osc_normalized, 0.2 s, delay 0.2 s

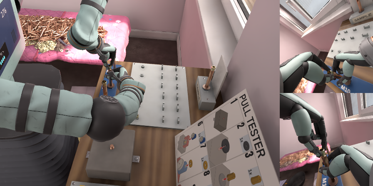R 338 162 70, -76 46 -46, 52 86 0, 1, tips 12 29 104, 13 50 105, 5 36 62. L 347 158 121, 0 0 -100, -62 -78 0, 2, tips 13 -28 104, 13 -50 106, 5 -37 54. Base. Camera 387 -512 668, 8 68 -72, 100 -8 4

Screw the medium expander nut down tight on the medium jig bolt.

[0.000, 0.000, 0.000, 0.000, 0.000, 0.000, 0.97, 0.000, 0.000, 0.000, 0.000, 0.000, 0.000, 0.000, 0.000, 0.000, 0.000, 0.000, 0.000, 0.002, 0.002, -0.019, 1.00, 0.000, 0.000, 0.000, 0.000, 0.000, 0.000, 0.000, 0.000, 0.000, 0.000, 0.000, 0.000]
